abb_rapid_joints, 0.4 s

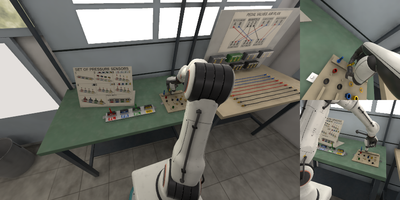R joints 30 20 102 26 33 -61, 653 -247 888, 1 0 -100, 100 -6 0, 0, tips 24 53 154, 26 79 156, 10 62 93, -14 58 83, -30 58 75. Torso joints 422. Base. Camera 20 131 1492, 68 -21 -70, -30 -95 0
MoveAbsJ [29.8,19.6,102.1,26.4,32.9,-61.3], vmax, fine, tool0;
g_MoveTo 0.0;
Set_thumb [24.1,53.2,153.6];
Set_index [26.1,78.6,156.0];
Set_middle [9.5,62.0,92.7];
Set_ring [-13.7,58.2,82.8];
Set_little [-30.4,58.0,74.8];
Set_torso [421.6];
Set_base [0.0,0.0,0.0];

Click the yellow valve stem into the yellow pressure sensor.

MoveAbsJ [27.1,11.8,105.3,19.0,36.1,-53.2], vmax, fine, tool0;
Set_thumb [25.0,60.2,150.6];
Set_index [26.8,71.7,152.8];
Set_middle [9.5,64.2,88.7];
Set_ring [-15.0,60.7,79.0];
Set_little [-30.9,59.7,72.3];
Set_base [0.0,0.1,0.0];
